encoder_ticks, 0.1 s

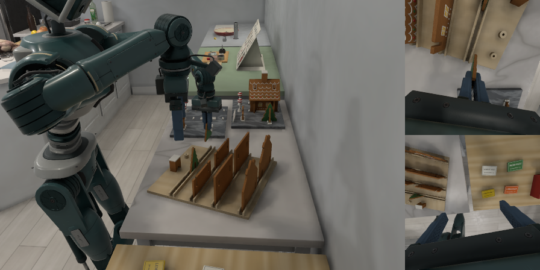R joints 122 69 -100 104 -74 107 -144, 401 -359 384, 0 0 -100, 0 -100 0, 110. L joints 91 38 -112 96 -92 68 -52, 472 176 116, 1 0 -100, -93 36 -1, 6. Torso joints 479. Base. Camera 455 -1082 722, 0 89 -46, 100 -2 -4
3441,2837,910,3233,1209,3264,412,110,3088,2478,773,3142,1006,2825,1452,6,479,0,0,2048

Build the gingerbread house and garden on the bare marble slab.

3442,2836,911,3231,1210,3266,412,110,3095,2560,771,3136,1016,2835,1407,0,479,0,0,2048
